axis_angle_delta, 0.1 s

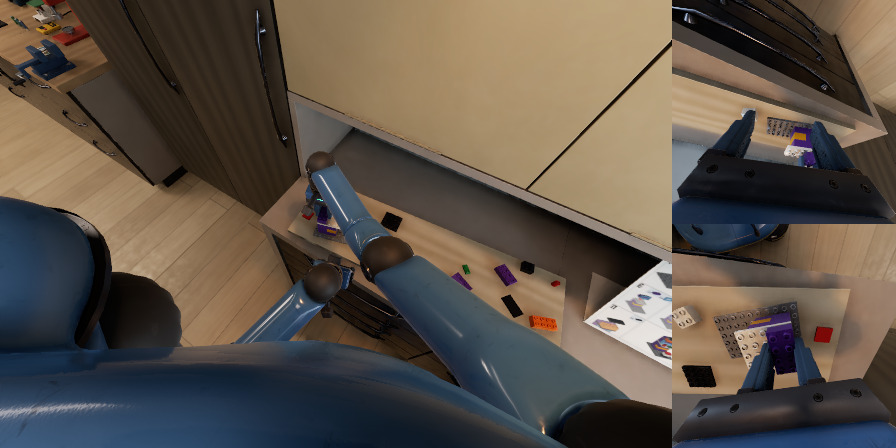R 555 164 860, 1 0 -100, 5 100 0, 30. L 372 79 867, 50 -3 -86, 5 100 0, 77. Base. Camera 95 15 1596, 50 12 -86, 23 -97 0

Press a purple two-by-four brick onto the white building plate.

right position: -0.2 -0.3 -1.4; rotation: -0.24 0.97 0.02 0.7; gripper: 1.9
left position: 0.1 0.0 0.0; rotation: -0.41 0.91 0.12 0.1
base: 0.0 0.0 0.0
